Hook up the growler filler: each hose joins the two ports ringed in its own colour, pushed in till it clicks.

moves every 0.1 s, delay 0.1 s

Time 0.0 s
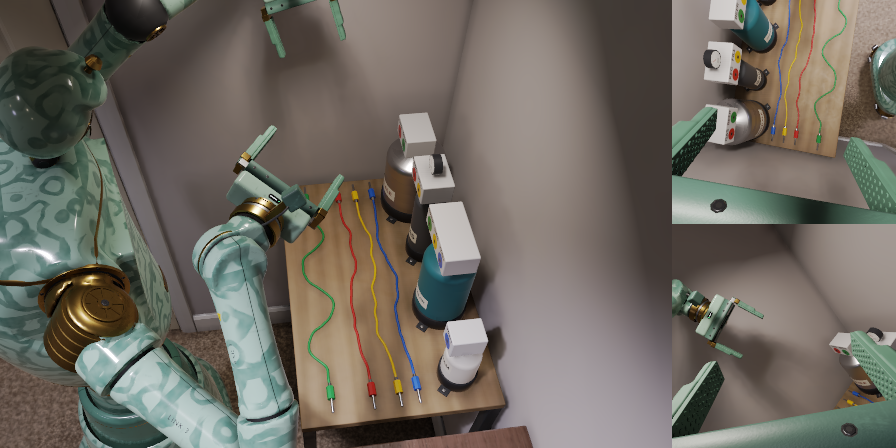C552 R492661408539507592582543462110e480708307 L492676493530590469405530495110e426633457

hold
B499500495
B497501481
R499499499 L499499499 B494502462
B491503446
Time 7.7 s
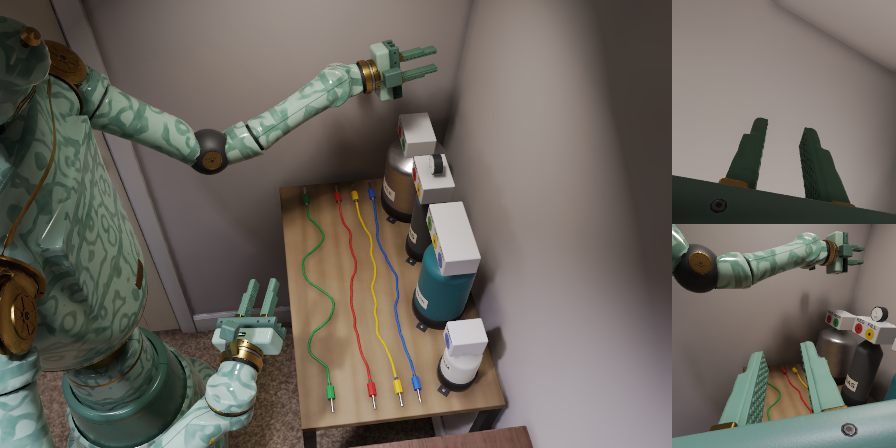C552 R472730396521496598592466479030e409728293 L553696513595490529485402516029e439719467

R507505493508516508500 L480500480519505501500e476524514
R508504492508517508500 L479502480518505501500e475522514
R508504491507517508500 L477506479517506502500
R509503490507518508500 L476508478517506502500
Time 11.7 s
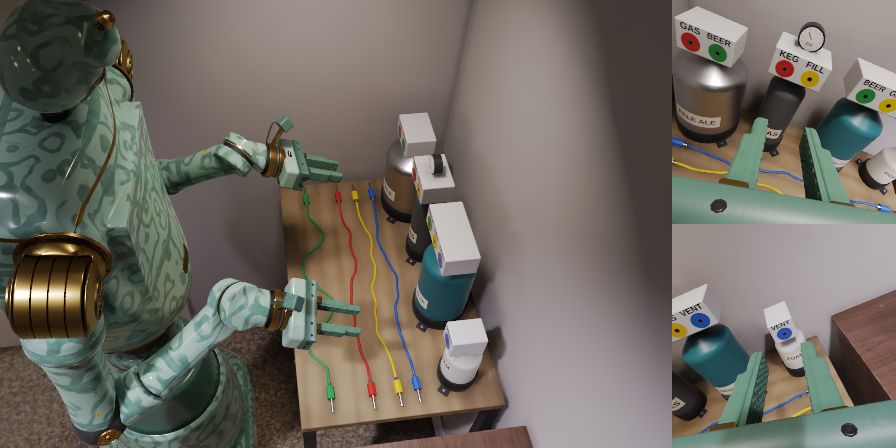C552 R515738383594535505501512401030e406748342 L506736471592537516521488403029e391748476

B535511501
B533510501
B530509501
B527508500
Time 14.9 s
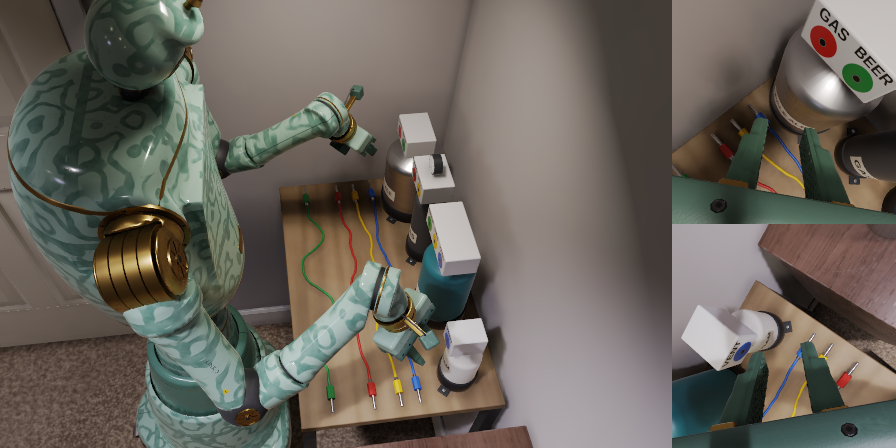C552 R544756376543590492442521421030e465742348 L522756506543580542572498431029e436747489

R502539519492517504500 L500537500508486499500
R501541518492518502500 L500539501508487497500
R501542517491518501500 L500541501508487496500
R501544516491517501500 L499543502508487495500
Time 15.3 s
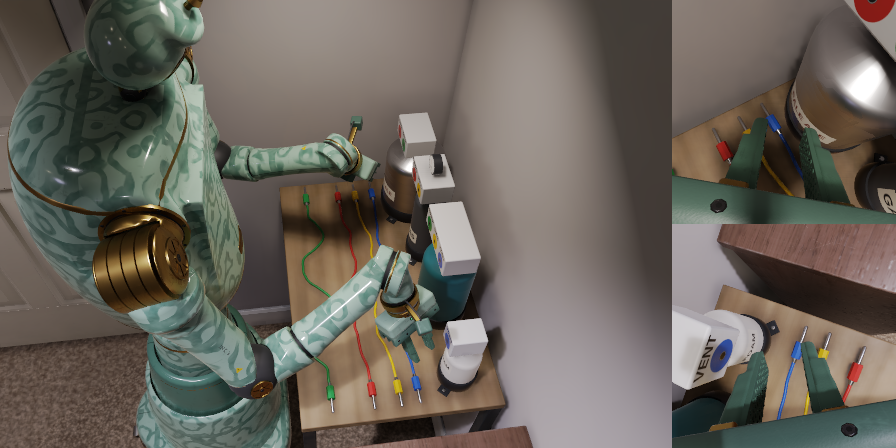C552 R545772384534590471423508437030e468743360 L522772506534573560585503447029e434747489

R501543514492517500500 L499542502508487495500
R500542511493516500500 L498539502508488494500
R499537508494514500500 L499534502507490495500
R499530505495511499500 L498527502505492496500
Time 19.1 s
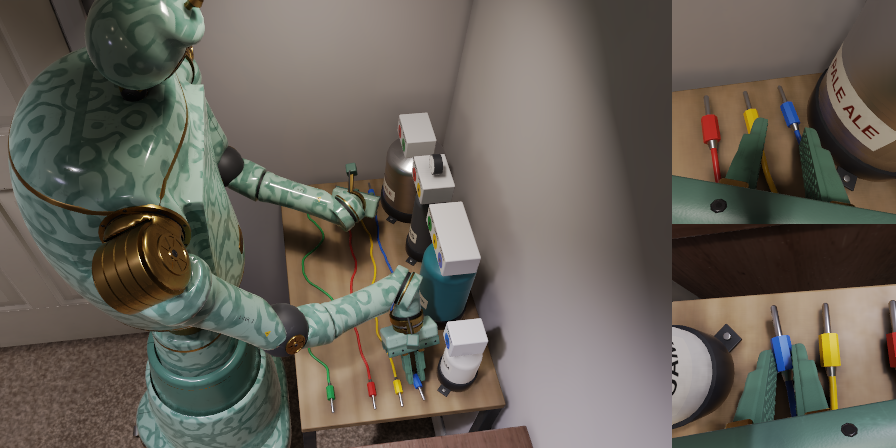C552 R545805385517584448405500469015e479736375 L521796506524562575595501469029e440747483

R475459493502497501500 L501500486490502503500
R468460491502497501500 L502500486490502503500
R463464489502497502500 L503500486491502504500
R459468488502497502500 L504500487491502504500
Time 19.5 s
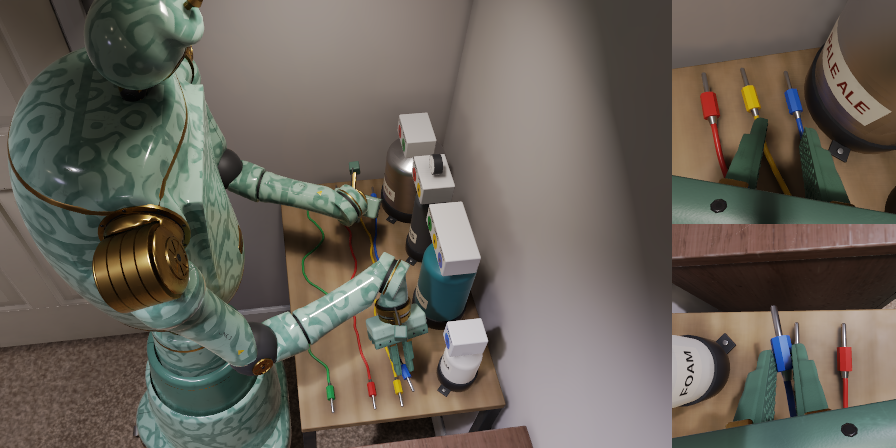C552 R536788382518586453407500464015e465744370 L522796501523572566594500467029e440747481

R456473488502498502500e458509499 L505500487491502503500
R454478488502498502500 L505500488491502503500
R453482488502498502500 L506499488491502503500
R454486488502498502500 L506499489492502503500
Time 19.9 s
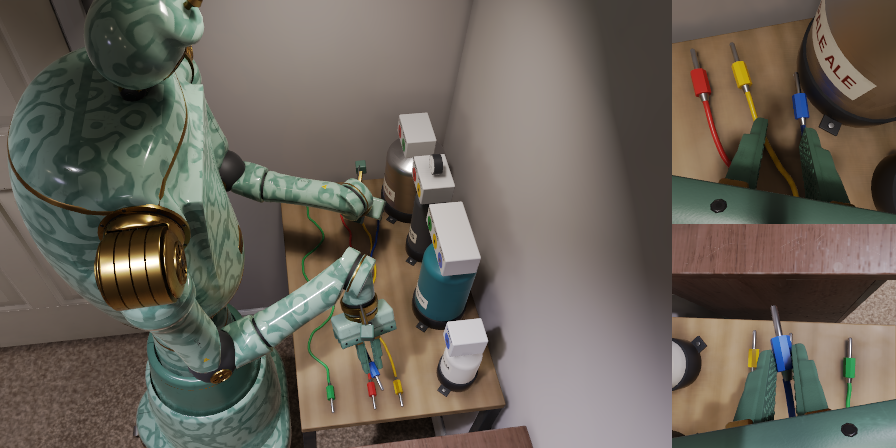C552 R516776377519589458409500460015e442748369 L524797495520582554593501464029e443746479

R459491490502498501500 L505499490493502502500
R467496492501498501500 L504500492494501502500
R476499494501498501500 L504499494496501502500
R486500497 L503500497498501501500
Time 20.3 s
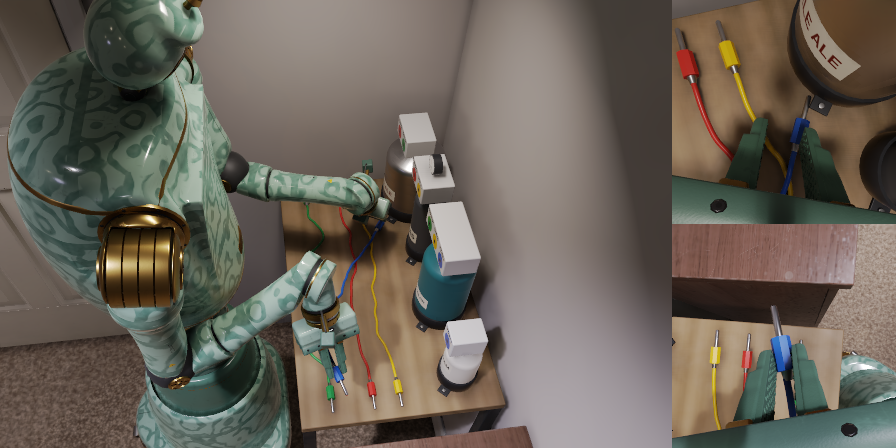C552 R501772373519590460410500457015e428748365 L526797491519587545592500462029e445745477

R494500499 L501500499
hold
hold
L502506494500505500500
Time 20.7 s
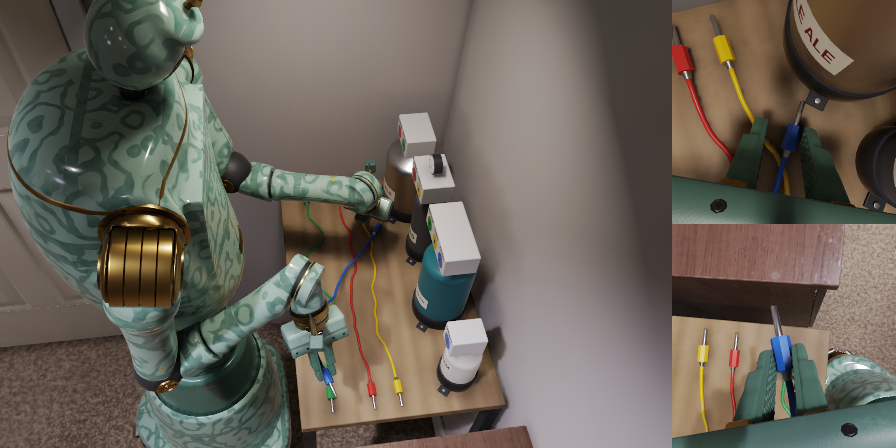C552 R499772372519590461410500456015e427748365 L527796491519588544592500461029e445745477

L504513489499509500500
L504519490500511500500
L504521495500510500500
L503520500500507500500
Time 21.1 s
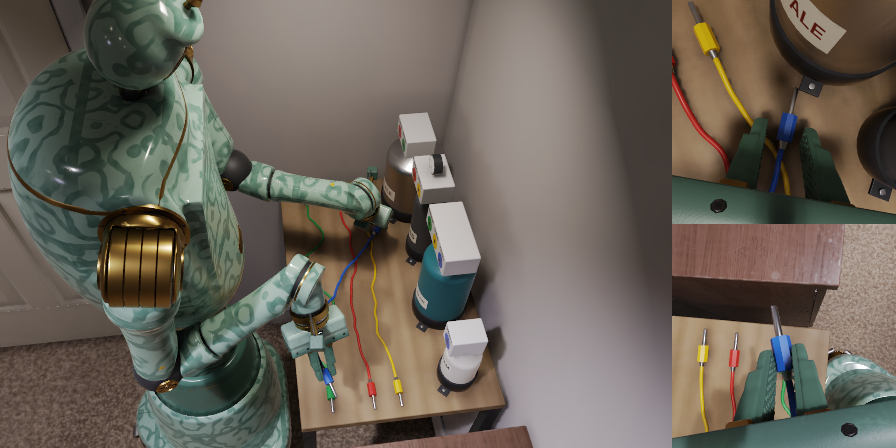C552 R499772372519590461410500456015e427748365 L528801487523588542588500452029e446745479

L503516503
L502511503
L502507502
L500504501
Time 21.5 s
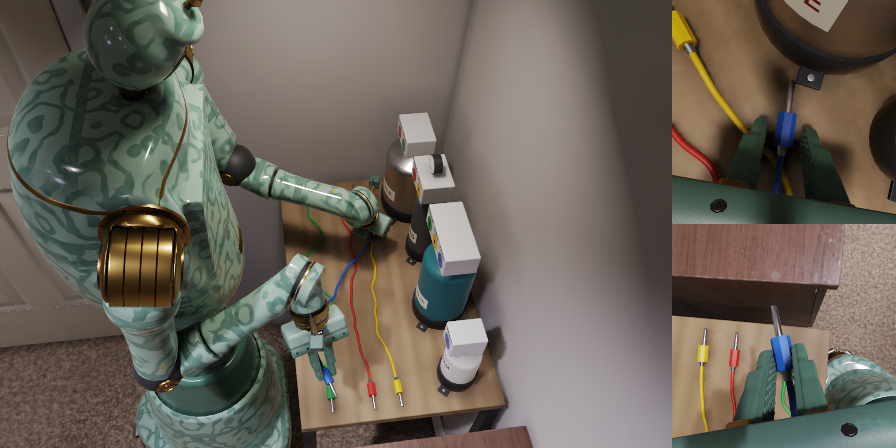C552 R499772372519590461410500456015e427748365 L529808488525588541585501447029e447744482

hold
hold
hold
L500500500499500500471
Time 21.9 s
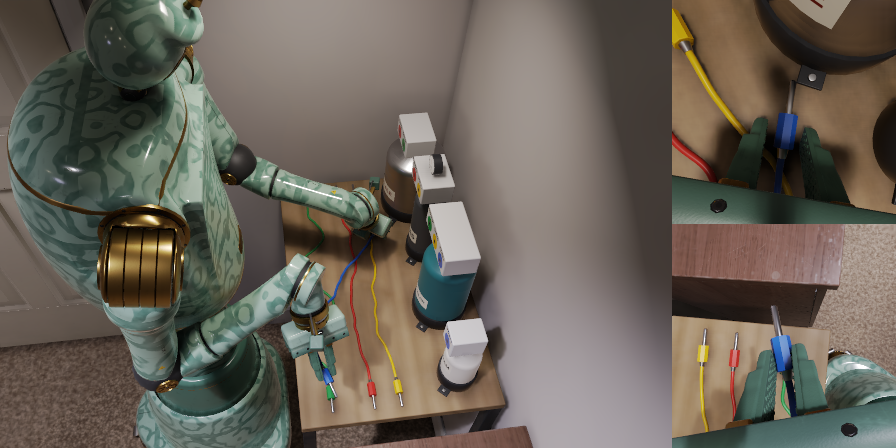C552 R499772372519590461410500456015e427748365 L529809488525588541585500447029e447744483

hold
L500500500500500500500
hold
L500499500
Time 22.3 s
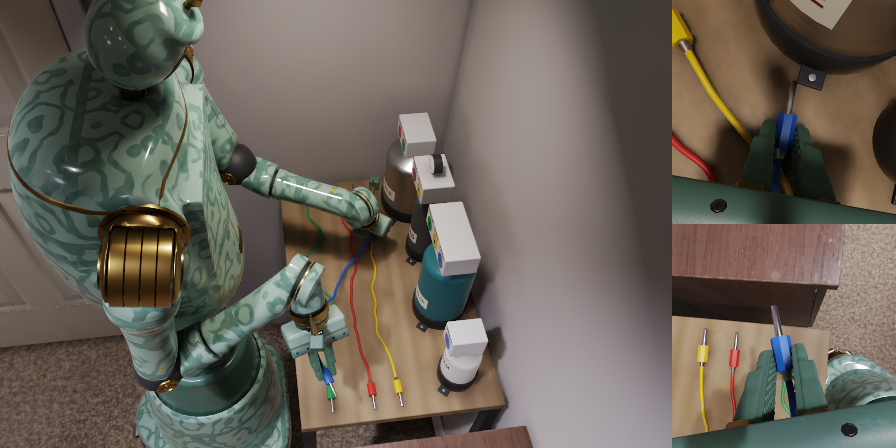C552 R499772372519590461410500456015e427748365 L529809488525588540585500447016e447744483

L500493500
L500486500
R506498497502495500500 L501484498498503496500
R514496494504490499500 L502486494496507491500
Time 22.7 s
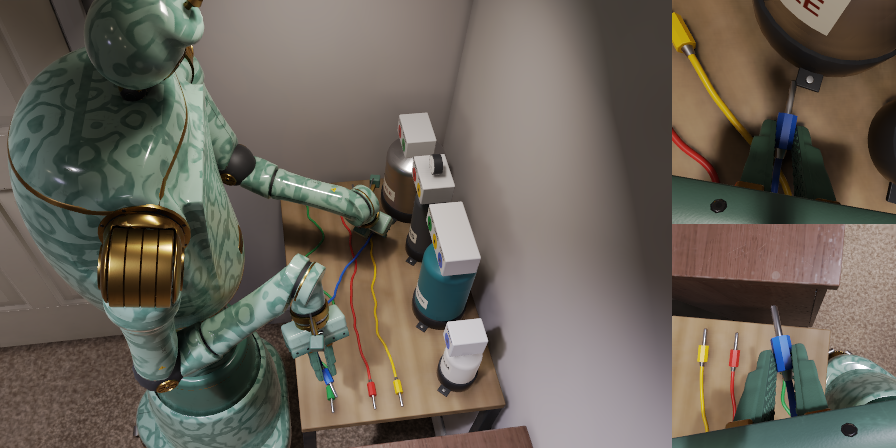C552 R499772372519590461410500456015e427748365 L530807488525588540585500447015e447744482

R519495492506486499500 L502487490495510488500
R520495492506485499500 L502487486494511487500
R520493493506485500500 L503485482492512487500
R520492494506485500500e517498474 L503483480491512488500
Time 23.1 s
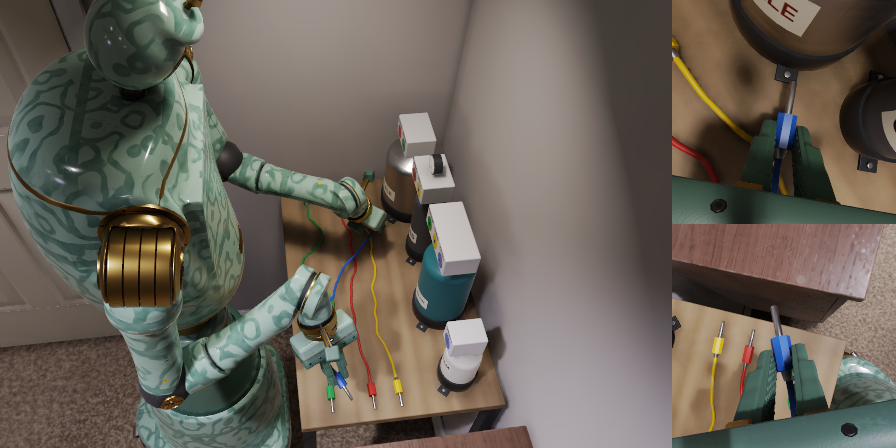C552 R507771369526593473421505440015e433748354 L531800483545585528574482436015e436747490

R519490494506484500500 L503481479491513490500
R519489494506484499500 L504478477491514491500
R520488495505483499500 L504474476490515493500
R520488497505483499500 L504471475489515496500
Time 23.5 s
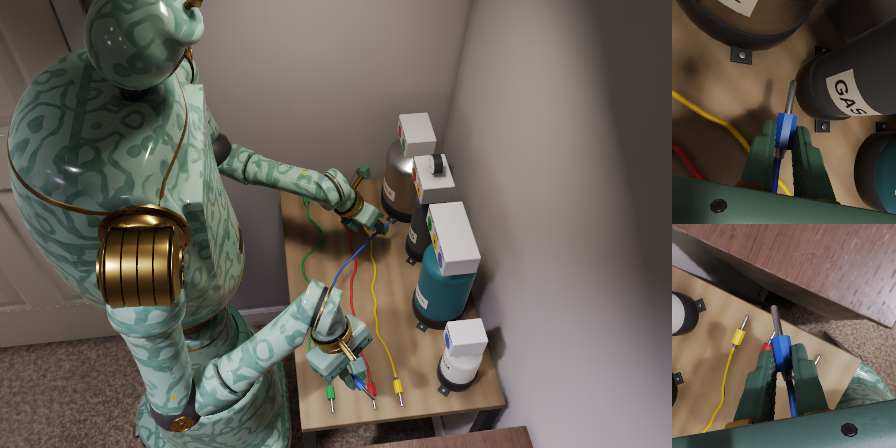C552 R515767367531594488436511424015e440746344 L532792474560579508557463427015e432747498

R520489499504483499500 L505468474490516498500
R520491499504483498500 L505465472491516500500
R521493502503482497500e515493483 L504462469492517503500
R521496504502482496500e513493487 L503460467494517505500
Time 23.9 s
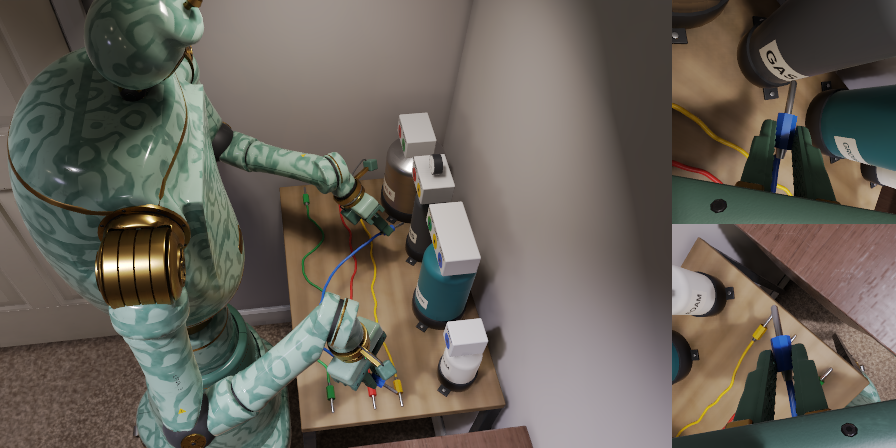C552 R522763366534594499454516413015e446744337 L534780465562577486542453422015e435745502

R521500508500483495500e511494491 L503460464497515506500
R521504511499483493500e509495493 L504461462499514506500
R520508515498484492500 L504464459503512505500
R519510519497485491500 L504466458506510504500
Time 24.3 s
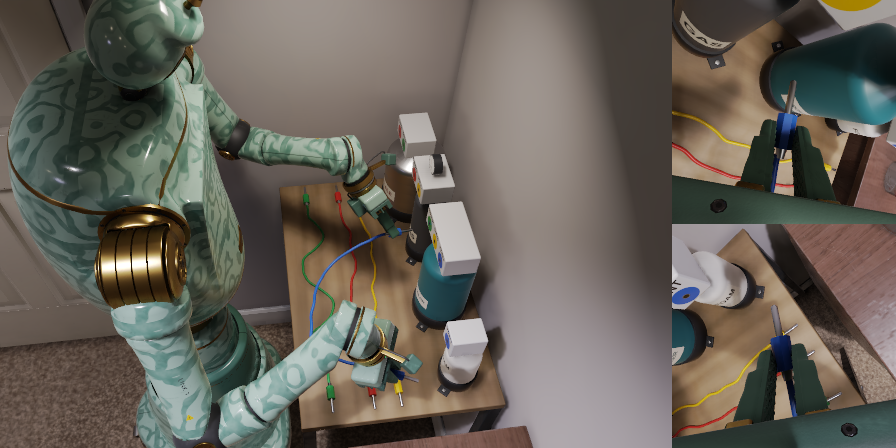C552 R531763369539592509478519404015e451741333 L535764450551580469528451418015e447742500

R519510523495487490500 L504469457508508501500
R518511526494487490500 L505472456510506499500e530487461
R516510527493489491500 L506477459510504496500e523487461
R513509526493491492500 L506480462509503495500
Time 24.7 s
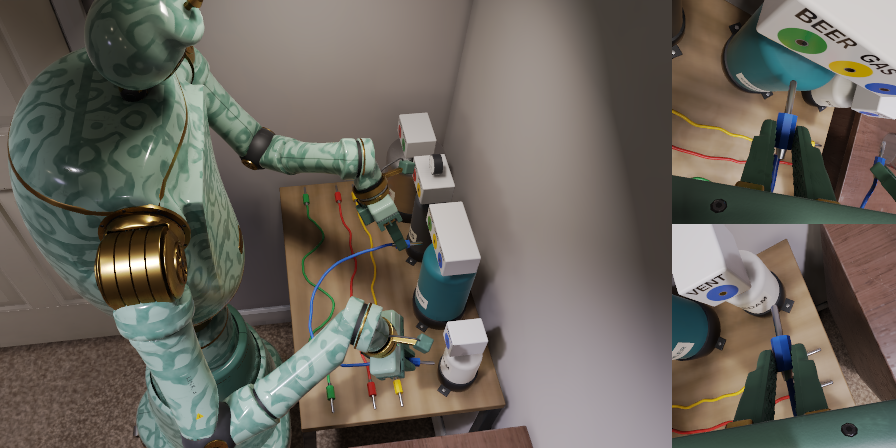C552 R539768378548587513501514401015e454741334 L538752432545585472518461410015e462738487

R510506522494493493500 L505486470507503495500
R507504516496495495500 L504491479505502496500
R503501509 L502495489502501497500
R500500504499499499500
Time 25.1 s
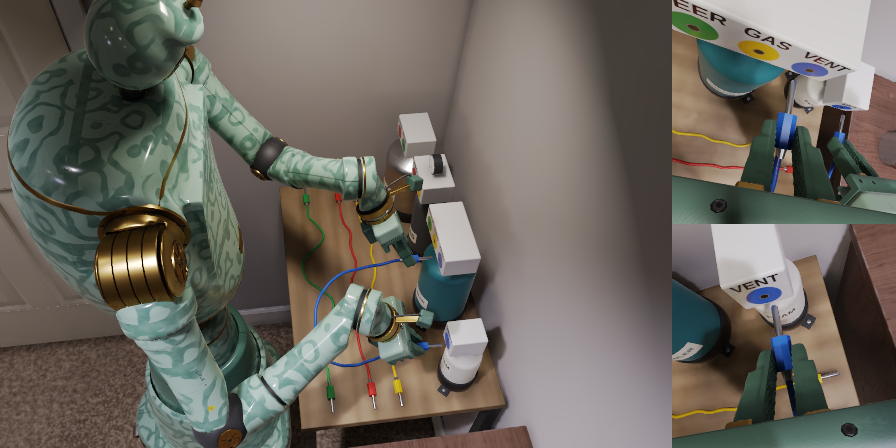C552 R544771387555583511513505401015e458742338 L540745419550584480512470405015e468733475

L499499500
hold
hold
hold
R501499500 L503500500500501500500
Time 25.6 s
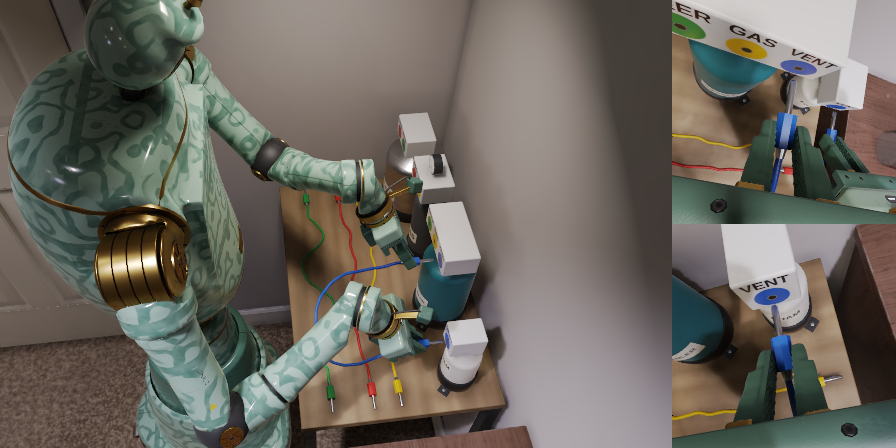C552 R544771388555583511513504401015e458742338 L540745418551584480512470405015e468733475

R502499500 L505500500
R504499500e502502505 L507499500500501500500
R506499501e503501506 L507499500
R508499501 L509499501
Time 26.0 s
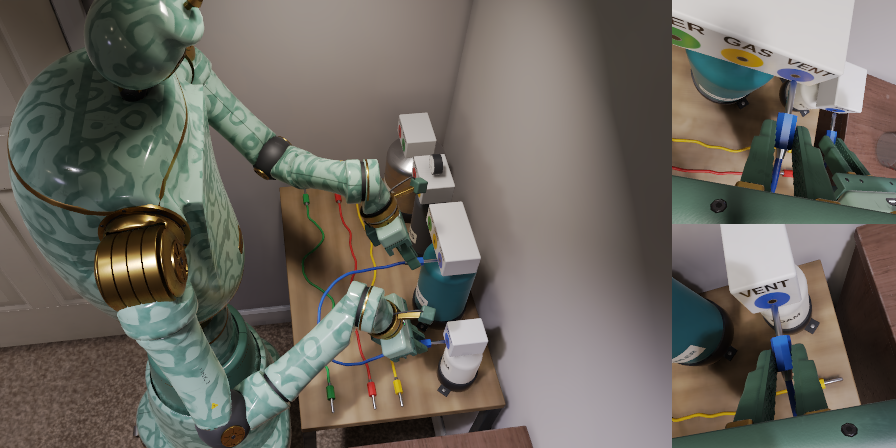C552 R545771388555583511513504401015e458742339 L542745418550584479511470405015e470732476

R511499502 L511499502
R512500502 L512500502
R514500501500501499500 L513500502500500499500
R515499501 L514500502500500498500
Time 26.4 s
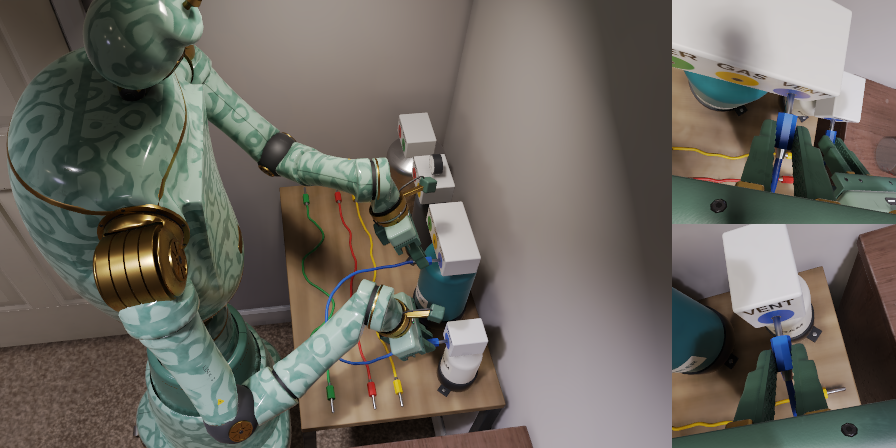C552 R549771388555583511513504401015e462741341 L546745419550584479510470405015e472730476

R517500501 L518500502
R517500501501500498500 L517500502
R519501501501501497500 L519500502500499497500
R520501501 L522501503
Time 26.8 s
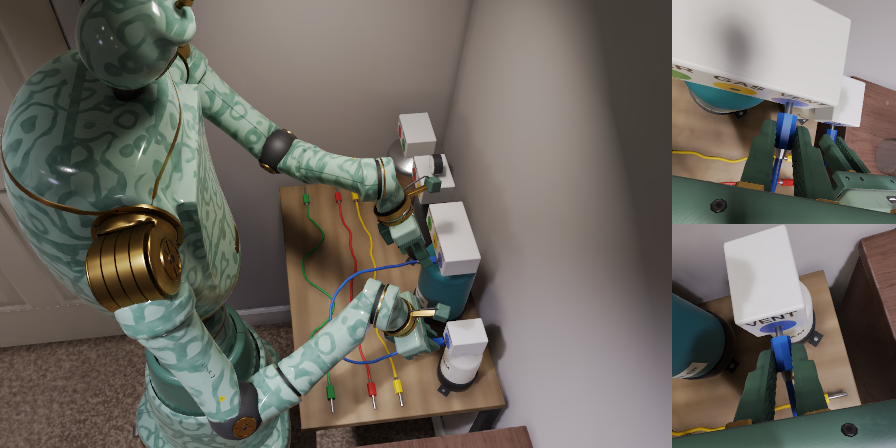C552 R551771389555583511513504401015e465740342 L548745419550584479510471405015e474728476

R520501501 L523501503
R519501501500500497500 L519501503
R517501501 L518501502500500496500
hold
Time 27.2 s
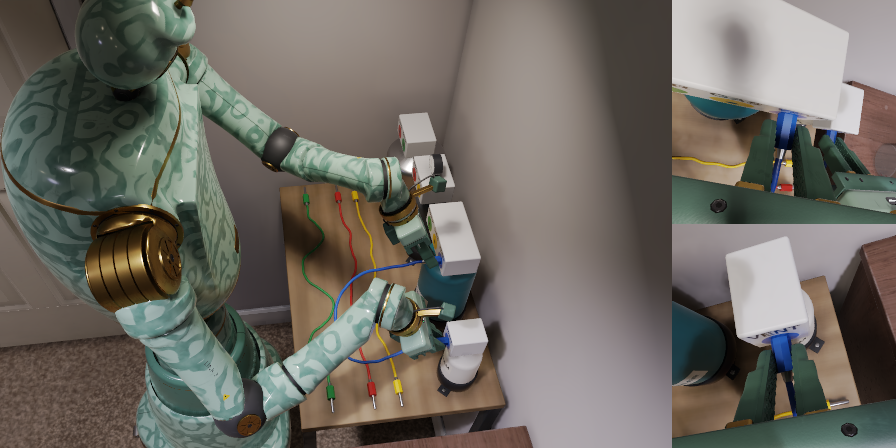C552 R553771389555583511513504401015e467740343 L551745419550584479511470405015e476726476

R517501501501501497500 L517501502
R513501501 L514500502500500497500
R508501500501501498500 L509500501500500498500
R503500500501501499500 L503499501500500499500
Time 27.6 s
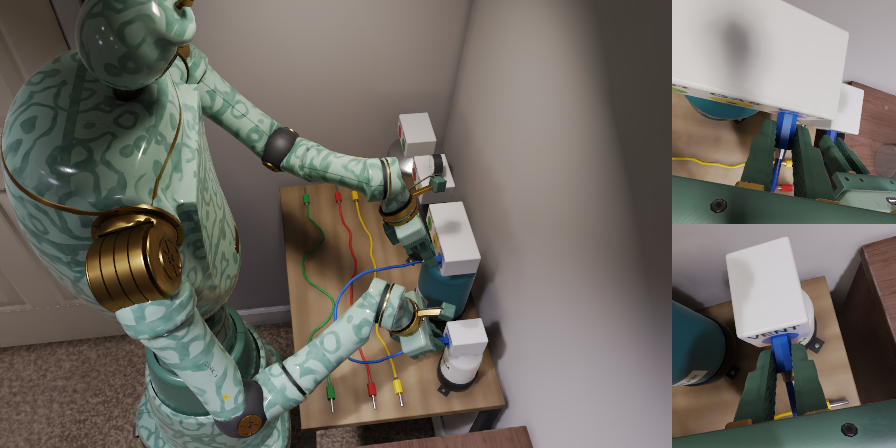C552 R554771389555583511513504401015e466740342 L551745419550584479511470405015e476727476

R498500499 L499499501
R497500499500501500500 L498499501
hold
hold
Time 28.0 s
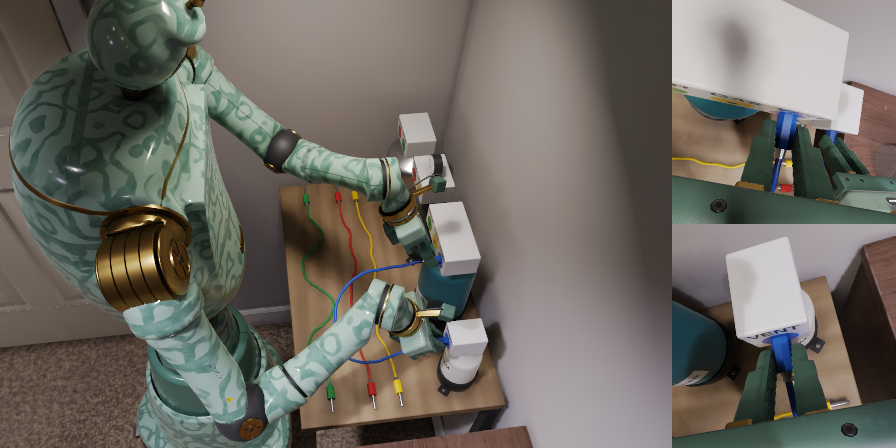C552 R553771389555583511513505401015e465740341 L551745419550584479510470405015e475728477

R498500500500500500514 L499499501500500500514
hold
R498499500
hold
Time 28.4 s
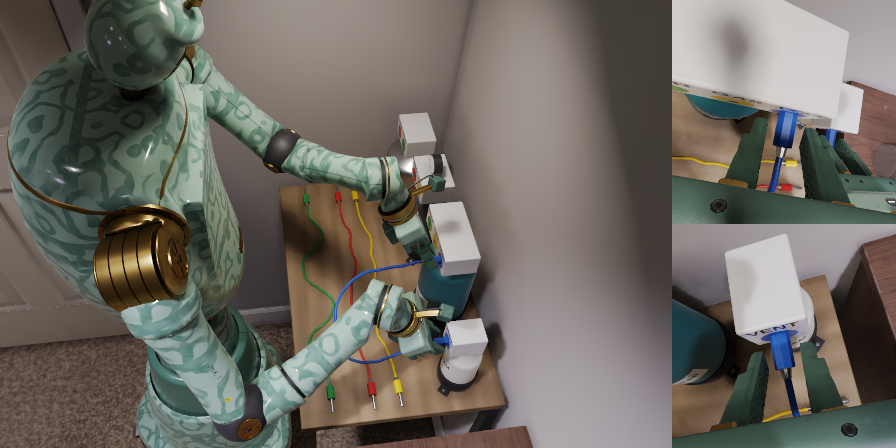C552 R553771389555582511513505401029e465740341 L550745419550584479510470405029e475728477

R499498500 L498499500
R494491499e496503502 L493492502
R489484497501501501500 L488485504500499499500
R485483492506502504500 L487485509499494498500
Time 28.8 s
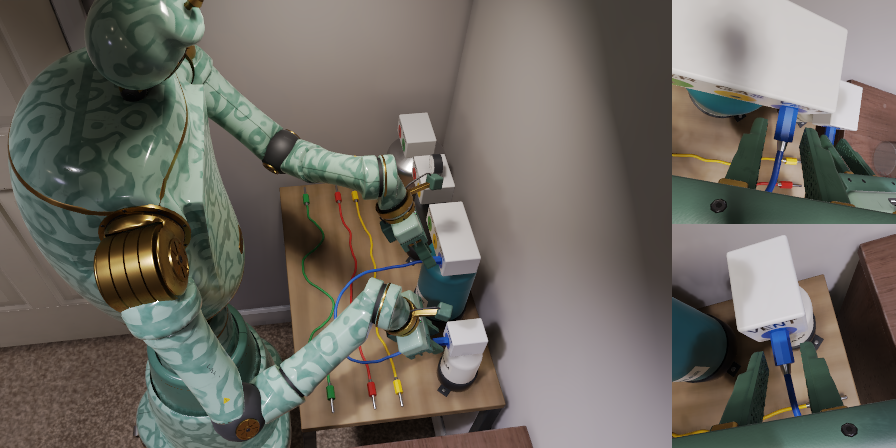C552 R551768388555583511513505401029e464741342 L548743420551584479510470405029e474728477

R484486485510503508500 L489492515498488496500
R485490477512505511500 L491503523498484496500
R486492472511507513500 L492511531499483496500e478517510
R488493473508510514500 L492516537499483497500
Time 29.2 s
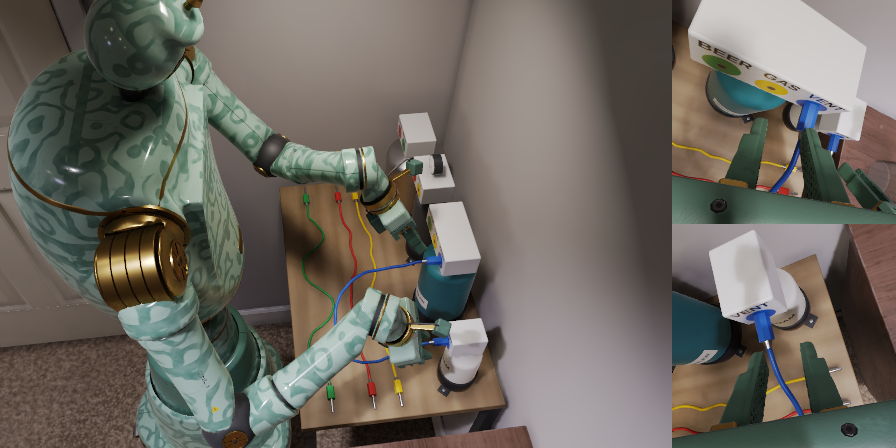C552 R545763381546586520506519402029e461740337 L544741427558581486525467409029e469732478

R488494475505512514500 L491519541500482498500
R490496481502514513500 L491520541501481499500
R490499486500515512500 L490521540501481500500
R490503492498516510500e506500506 L489521538501482502500
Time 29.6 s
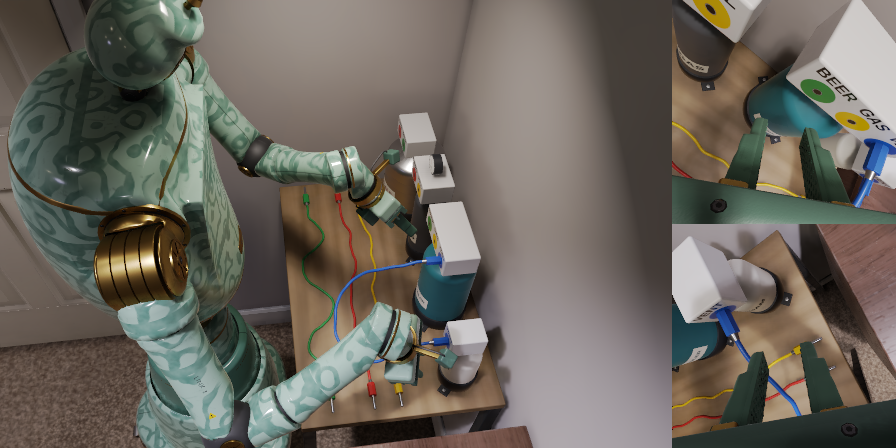C552 R541761372533593518484524404029e462738333 L540749444561579502547466418029e460739484

R490508496496517509500e504503510 L488521539502482503500
R490512499494518507500e502505513 L488521537502482503500
R490516501493518505500 L488521536502482504500
R490520502492517504500 L488520534502483505500
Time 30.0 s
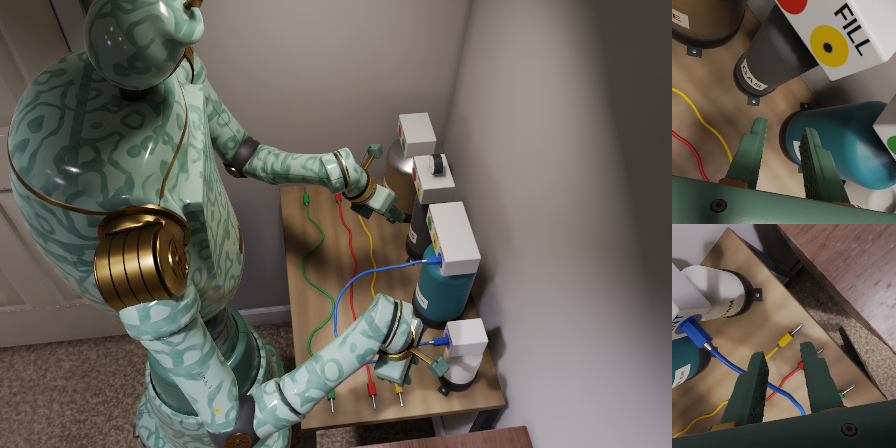C552 R537765370525597505459515410029e464739336 L535758459556581519567469433029e452743487

R490523502491517502500 L488519534502483505500
R490526502490517501500 L488520534501483505500
R491529503490516500500 L487520535501483505500
R492530503490516499500 L488520535501484505500
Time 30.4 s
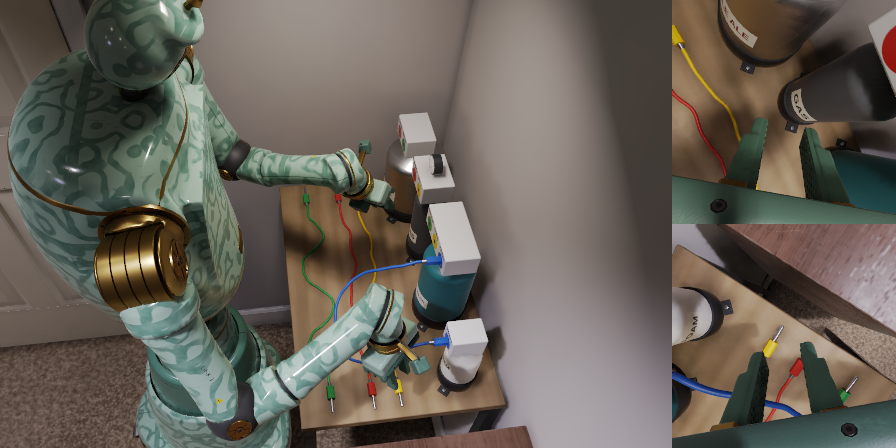C552 R533775371521597487438503422029e462742342 L530767474543584532583476451029e446745486

R493530504489516498500 L488521535502484506500
R495529507489516497500 L488521535501483506500
R498528509490515496500 L488523536501483506500
R501524513490515495500 L488524537501483506500
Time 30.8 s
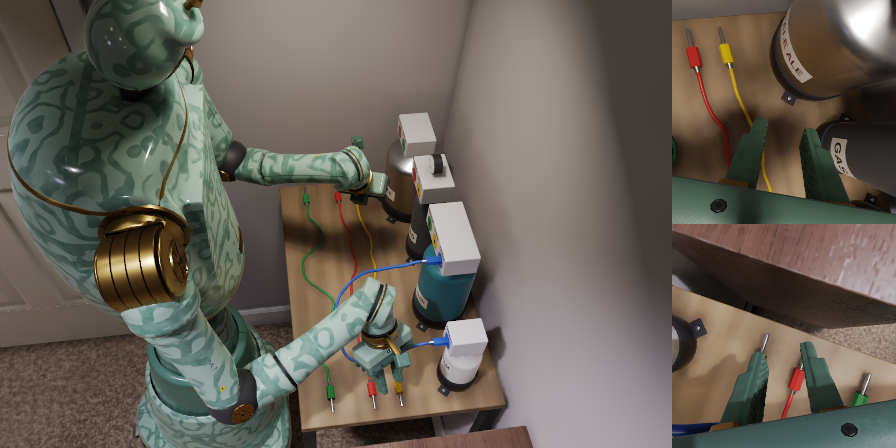C552 R530788373518593467421494438029e460744350 L525775488528587542595483472029e444746487

R502521517490515494500 L489524537501483506500
R505516522490515493500 L489526535500483506500
R507511524491515493500 L489527532500483506500
R508505524492513493500 L491526526500485506500
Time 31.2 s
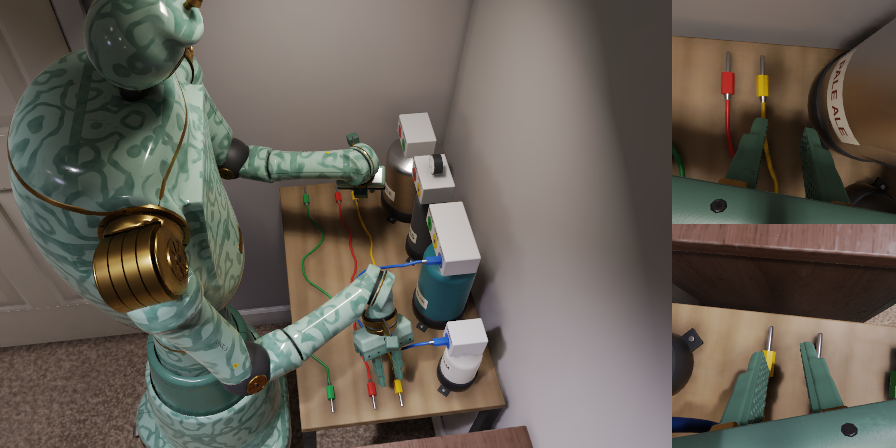C552 R532796381517585450410494458029e464744362 L520786503509588547600492495029e444745488

R507502522492511493500 L493524520500487505500
R505499516494509494500 L495519512500489504500
R503499510496506495500 L496513506500492503500
R501499504498503497500 L498506502
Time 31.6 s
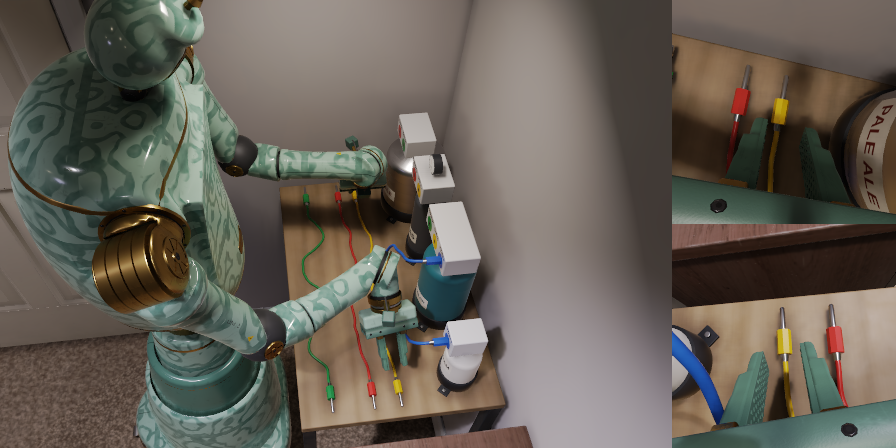C552 R534796388516578439404499473029e470741376 L517796511494588547599499514029e448744489

hold
hold
hold
hold
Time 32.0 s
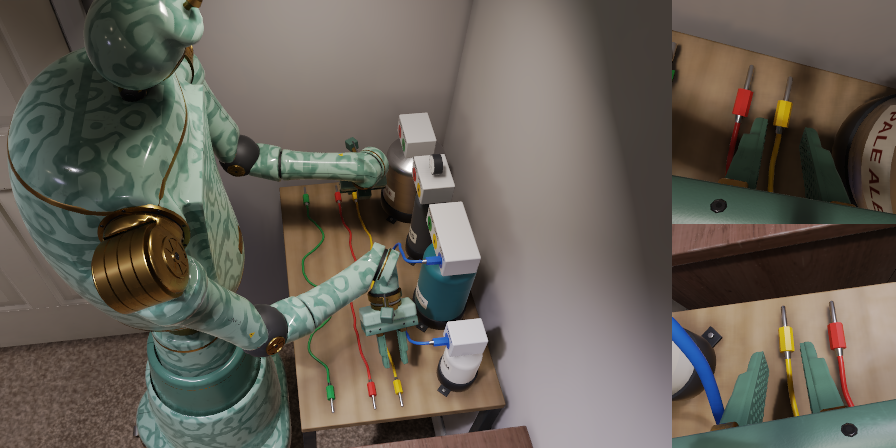C552 R534796389517577438403500474029e470740378 L517797511493588547599500515029e449744489

R501508495 L500507503
R502517491 L499515506
R503521488499500501500 L499520508501499500500
R503521489 L499520508
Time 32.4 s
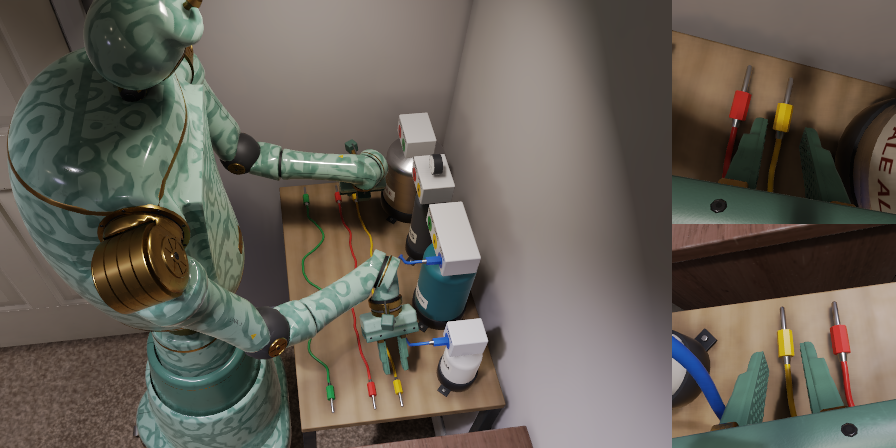C552 R535801387516577438403500474029e472740377 L517801512492588547599500515029e449743490

R503519490 L499518507
R502516492 L499515505
R502511494 L499511504
R501506496 L499507502
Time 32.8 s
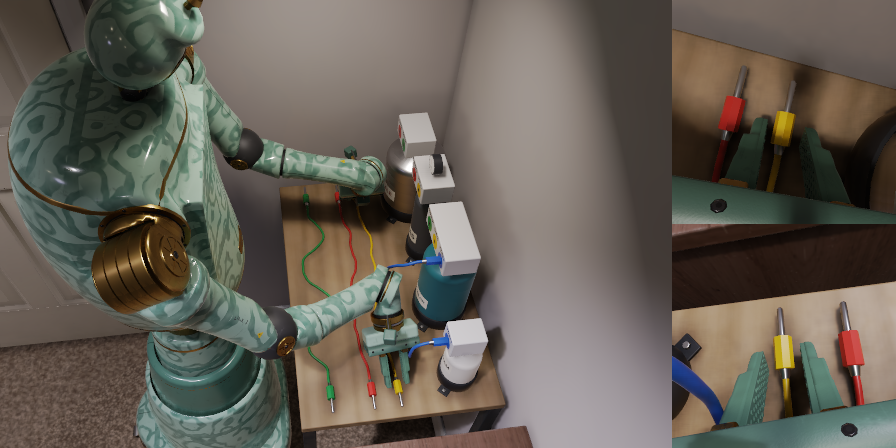C552 R536808383516576437403499475029e475738376 L516808515492588548599500516029e451743493

R500503498
L500500500
hold
hold
R500500500500500500471 L500500500500500500471
